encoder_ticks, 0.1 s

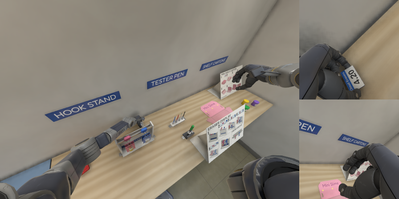R joints 97 88 -59 111 74 -69 28, 453 -443 553, 32 -7 -94, 91 -23 33, 27, tips 16 26 124, 23 67 126, 7 67 125, -10 40 66, -21 39 59. L joints 7 43 -73 31 50 -20 34, 602 29 20, -7 -34 -94, -100 3 7, 28, tips 15 -17 124, 15 -77 125, 6 -43 67, -10 -40 59, -21 -39 54. Torso joints 787. Base. Camera 114 -9 830, 70 -6 -71, -8 -100 0
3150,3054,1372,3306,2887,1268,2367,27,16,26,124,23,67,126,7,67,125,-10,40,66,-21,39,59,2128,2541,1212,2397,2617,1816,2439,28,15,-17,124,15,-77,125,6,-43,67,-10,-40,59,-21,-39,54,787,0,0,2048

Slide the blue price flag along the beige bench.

3149,3054,1372,3306,2887,1268,2367,26,16,25,124,23,67,126,7,68,125,-10,40,65,-22,39,59,2127,2541,1212,2396,2618,1816,2439,13,16,-33,121,16,-61,123,6,-43,64,-10,-41,57,-21,-40,52,787,0,0,2048
